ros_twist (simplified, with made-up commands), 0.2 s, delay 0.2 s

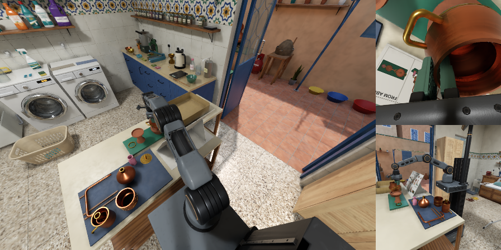R 668 -87 989, 0 0 -100, 75 -66 -1, 9. Base. Camera 5 118 1613, 55 -42 -72, -61 -80 0

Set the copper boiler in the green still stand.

twist: {linear: {x: 0.003, y: 0.004, z: -0.019}, angular: {x: 0.00, y: 0.00, z: 0.00}}
gripper: {position: 0.000}
cmd_vel: {linear: {x: 0.000, y: 0.000}, angular: {z: 0.00}}
